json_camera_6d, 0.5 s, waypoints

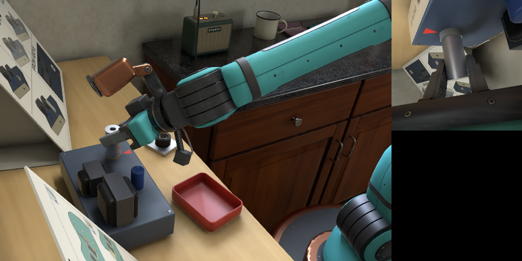R -161 10 816, -80 28 54, -36 50 -79, 28. Camera 1396, 10 -82 -57
{"arm": {"position": [-0.161, 0.010, 0.816], "rotation": [0.492, 0.820, 0.294, -0.355, 0.497, -0.792], "gripper": 0.028}}

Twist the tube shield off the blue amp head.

{"arm": {"position": [-0.161, 0.009, 0.815], "rotation": [0.539, 0.696, 0.475, -0.004, 0.566, -0.824], "gripper": 0.022}}
